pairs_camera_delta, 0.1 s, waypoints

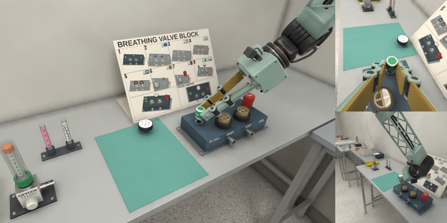R 127 -6 722, -73 61 32, -12 -57 81, 28. Base. Camera 512, 4 -82 -57

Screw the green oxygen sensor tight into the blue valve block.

position x=+1 y=+9 z=+6 rotation rx=-0.5 ry=+0.3 rz=+0.0 grip=-9 | base forward=+0 left=+1 turn_left=+0.0
